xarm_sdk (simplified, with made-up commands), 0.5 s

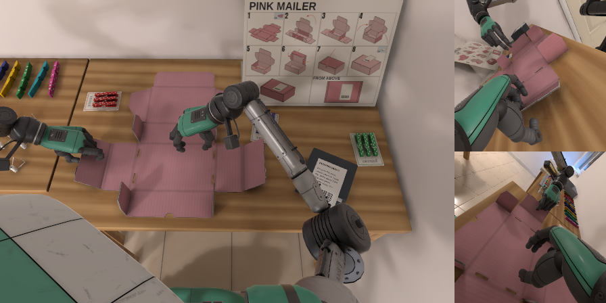R 509 -54 95, 0 6 -100, 0 100 6, 43, tips 15 19 124, 24 77 125, 6 77 125, -10 40 66, -22 39 60. L 504 242 22, 0 -23 -97, 2 97 -23, 30, tips 16 -16 107, 16 -78 108, 6 -43 75, -10 -41 66, -21 -39 60. Base. Camera 110 -143 781, 49 0 -87, 0 -100 0
right.set_servo_cartesian([509.2, -54.0, 94.8, 176.6, 0.1, 179.8])
right.set_gripper_position(380)
right.move_thumb(15.0, 19.0, 124.4)
right.move_index(23.6, 76.7, 125.2)
right.move_middle(6.1, 76.9, 125.2)
right.move_ring(-9.8, 39.9, 66.0)
right.move_little(-21.7, 38.7, 59.5)
left.set_servo_cartesian([504.3, 241.7, 22.0, -166.9, 0.4, 179.2])
left.set_gripper_position(268)
left.move_thumb(15.9, -15.7, 107.1)
left.move_index(15.8, -78.4, 107.7)
left.move_middle(6.0, -43.5, 74.8)
left.move_ring(-9.8, -40.6, 66.0)
left.move_little(-20.9, -38.7, 59.7)
base.move(0.0, 0.0, 0.0)

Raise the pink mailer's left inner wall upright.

right.set_servo_cartesian([513.0, -18.0, 55.2, 179.4, 0.2, 179.8])
right.set_gripper_position(360)
right.move_thumb(15.0, 18.6, 123.6)
right.move_index(23.6, 74.9, 125.3)
right.move_middle(6.1, 75.0, 125.2)
right.move_ring(-9.8, 40.8, 66.0)
right.move_little(-20.9, 38.7, 59.7)
left.set_servo_cartesian([505.2, 240.9, 21.6, -166.9, 0.3, 179.2])
left.move_thumb(16.0, -15.6, 107.1)
left.move_index(15.7, -78.3, 107.6)
left.move_middle(6.0, -44.3, 74.5)
left.move_ring(-9.8, -40.7, 66.0)
left.move_little(-20.6, -38.6, 59.7)
base.move(0.2, -0.1, 0.0)
